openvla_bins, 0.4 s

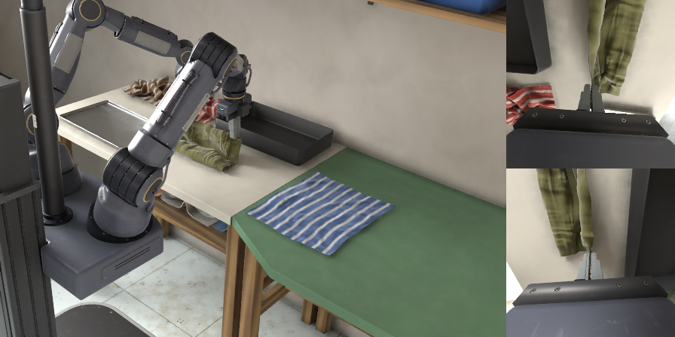R -56 -106 1872, -1 84 54, 62 -42 66, 2. L -207 -162 1974, -1 84 54, -63 41 -66, 2. Base. Camera 919, 7 -87 -49

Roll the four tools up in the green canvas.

114 133 110 134 134 126 0 117 132 114 135 132 125 0 128 128 128
